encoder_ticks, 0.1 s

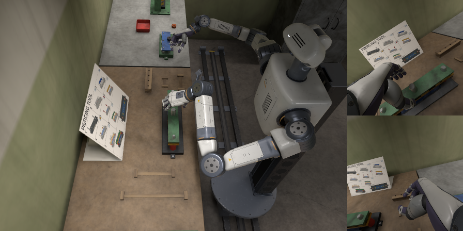R joints -23 65 36 99 102 -54 24, 495 -481 226, 27 72 -64, 94 -35 0, 14, tips 15 26 125, 15 67 126, 6 43 74, -10 40 66, -21 39 60. L joints 61 10 -64 109 30 -96 73, 509 -92 200, 1 -20 -98, -99 12 -4, 71, tips 15 -4 124, 21 -90 126, 4 -89 126, -13 -90 121, -27 -91 109. Torso joints 703. Base. Camera 589 766 1219, -5 -61 -79, -100 3 4
1789,2783,2458,3169,3206,1434,2324,14,15,26,125,15,67,126,6,43,74,-10,40,66,-21,39,60,2742,2157,1322,3284,2394,959,2875,71,15,-4,124,21,-90,126,4,-89,126,-13,-90,121,-27,-91,109,703,0,0,2048

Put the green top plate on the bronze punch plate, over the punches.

1789,2784,2459,3170,3206,1433,2325,14,15,26,124,15,67,126,6,44,74,-10,40,66,-21,39,60,2775,2195,1315,3362,2442,920,2920,70,15,-4,124,21,-89,126,4,-89,126,-13,-90,121,-28,-91,108,702,0,0,2048
